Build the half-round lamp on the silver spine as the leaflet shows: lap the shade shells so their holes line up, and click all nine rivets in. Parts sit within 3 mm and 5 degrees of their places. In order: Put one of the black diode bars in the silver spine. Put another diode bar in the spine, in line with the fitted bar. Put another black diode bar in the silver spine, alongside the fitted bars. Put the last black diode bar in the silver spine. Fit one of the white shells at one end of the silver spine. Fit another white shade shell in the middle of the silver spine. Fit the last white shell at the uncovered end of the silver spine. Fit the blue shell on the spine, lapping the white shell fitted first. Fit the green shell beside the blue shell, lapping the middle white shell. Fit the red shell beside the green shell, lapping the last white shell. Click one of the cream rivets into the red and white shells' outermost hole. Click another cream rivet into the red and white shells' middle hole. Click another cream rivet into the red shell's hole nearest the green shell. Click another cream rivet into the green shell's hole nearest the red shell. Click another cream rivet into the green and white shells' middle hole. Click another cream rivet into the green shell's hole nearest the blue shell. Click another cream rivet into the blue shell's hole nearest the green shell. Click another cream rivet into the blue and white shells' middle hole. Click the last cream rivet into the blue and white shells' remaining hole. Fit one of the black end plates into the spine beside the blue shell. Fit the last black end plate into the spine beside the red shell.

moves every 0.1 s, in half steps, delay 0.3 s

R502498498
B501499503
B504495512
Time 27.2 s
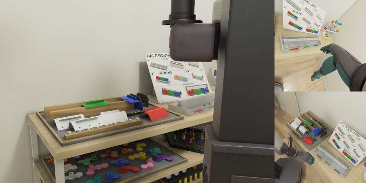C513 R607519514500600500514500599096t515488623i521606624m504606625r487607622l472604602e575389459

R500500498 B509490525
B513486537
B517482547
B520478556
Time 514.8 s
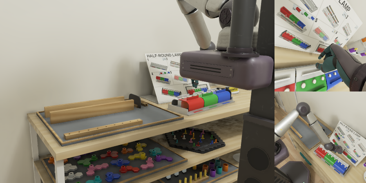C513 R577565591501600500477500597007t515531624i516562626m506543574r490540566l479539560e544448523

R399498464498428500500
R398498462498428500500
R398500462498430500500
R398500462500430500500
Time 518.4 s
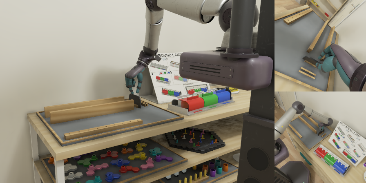C513 R498569564503600502416503446007t515531624i516562626m506543574r490540566l479539560e520463512

R502518500
hold
hold
hold
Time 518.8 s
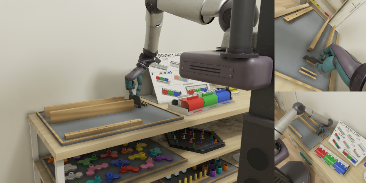C513 R497572565503600502416503446007t515531624i516562626m506543574r490540566l479539560e521465513

hold
Rt500505500i500494500
hold
Rt500505500i501493500
Rt500505500i501493500
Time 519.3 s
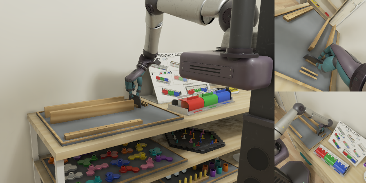C513 R497573565503600502416503446007t515531624i516562626m506543574r490540566l479539560e521466514

Rt500504500i501494499
Rt500502499i500497499
Rt501506498i501493498m500500499r500500499l500500499
Rt501510496i502489496m500500497r500500497l500500497
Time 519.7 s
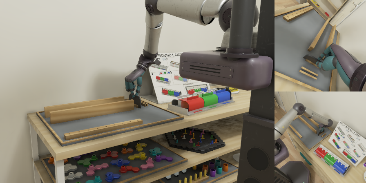C513 R497573565503600502416503446000t515536625i516554626m506543574r490540566l479539560e521466514

Rt501512496i502488495
Rt501513496i502487495m500500497r500500497l501500497
Rm500500497r500500497l501501497
Rm500500497
Rt501512496m500500497r500500497l500500498
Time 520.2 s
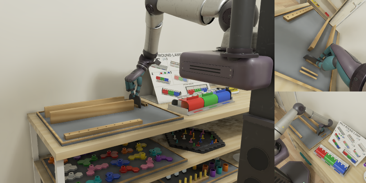C513 R497574565503600502416503446000t515537624i516553626m506543571r490540563l479539557e521466514

Rm500500497l500500498
Rm500500497r499501497l500500498
R502484500
R502460500m500500497l500501499
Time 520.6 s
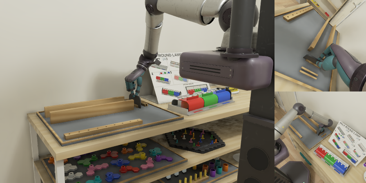C513 R497574565503600502416503446000t515538624i516554626m506544568r491540560l479539554e521466514

R519440493
R546430484500498500500m500501498r500501499l500501499
R580440470500496500500
R607460462500492500500
